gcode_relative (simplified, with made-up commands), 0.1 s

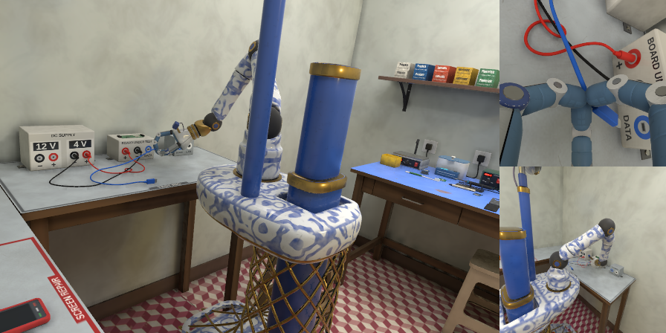R 501 115 64, 37 77 -52, 93 -35 14, 0, tips 0 -5 133, 9 6 132, -8 3 132. Base. Camera -668 797 417, 67 -69 -27, -69 -71 12

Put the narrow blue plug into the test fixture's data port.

G91 G1 X6.4 Y-3.6 Z-1.3 A3.2 B-1.4 C4.4 S0.5
